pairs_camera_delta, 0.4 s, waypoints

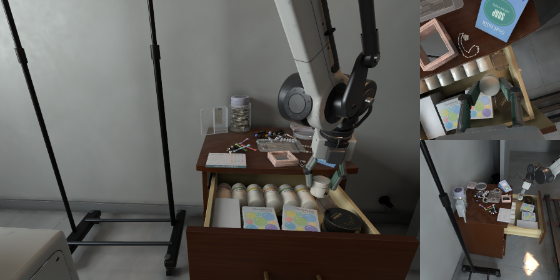R 293 113 575, 9 82 57, 96 7 -26, 44. Base. Camera 441, -3 -94 -35

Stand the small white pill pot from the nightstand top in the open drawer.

position x=+3 y=+36 z=+12 rotation rx=+0.0 ry=+0.0 rz=+0.0 grip=-9 | base forward=+0 left=+0 turn_left=+0.0
